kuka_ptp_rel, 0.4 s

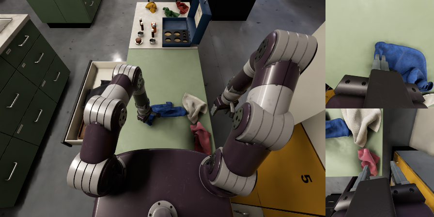R joints 20 31 18 113 0 18 -30, 384 -305 329, 0 0 -100, 17 -98 0, 61. L joints -13 63 25 86 -3 6 76, 422 107 143, 1 0 -100, 87 -50 1, 5. Torso joints 835. Base. Head 0 60. Camera 9 -1 1021, 50 0 -87, 0 -100 0

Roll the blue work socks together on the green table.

R: PTP_REL {A1 0.02, A2 -0.10, A3 0.04, A4 0.13, A5 0.02, A6 -0.10, A7 -0.05}
L: PTP_REL {A1 0.35, A2 -2.56, A3 0.83, A4 2.57, A5 -0.23, A6 -0.88, A7 -0.12}
